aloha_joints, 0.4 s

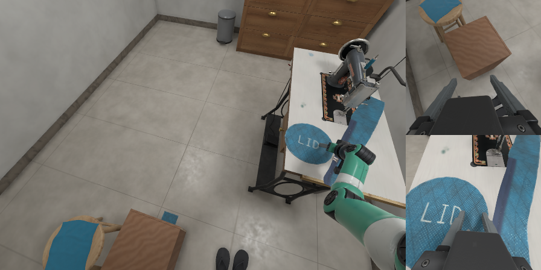R joints 91 23 63 14 -52 -23, 31 -724 778, 17 -58 -80, -96 -28 0, 40. L joints 0 -17 75 0 -29 0, 238 199 618, 48 0 -88, 0 -100 0, 80. Torso joints 289. Base. Camera 243 -53 1511, 33 -41 -85, -77 -63 0
[0.002, -0.305, 1.309, 0.002, -0.504, -0.003, 1.00, 1.597, 0.408, 1.101, 0.236, -0.899, -0.403, 0.50, 0.289, 0.000, 0.000, 0.000]

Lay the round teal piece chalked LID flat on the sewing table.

[0.004, -0.305, 1.310, 0.003, -0.505, -0.006, 1.00, 1.598, 0.184, 1.512, 0.226, -0.876, -0.303, 0.69, 0.289, 0.000, 0.000, 0.000]
